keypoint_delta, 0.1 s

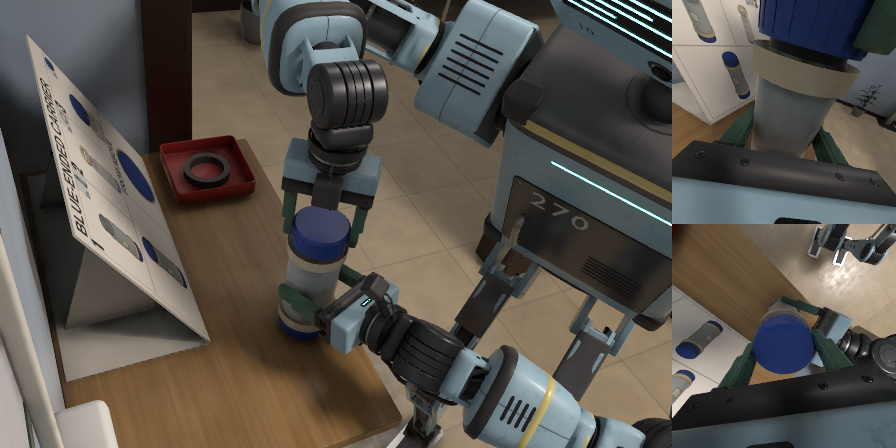R 71 586 595, 0 100 0, 99 0 -15, 75. L 65 692 600, -73 17 66, 67 0 74, 71. Camera 782, 11 69 72, 99 -15 0

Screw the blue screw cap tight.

R500500500510500500491500500 L500500500493500493507500507
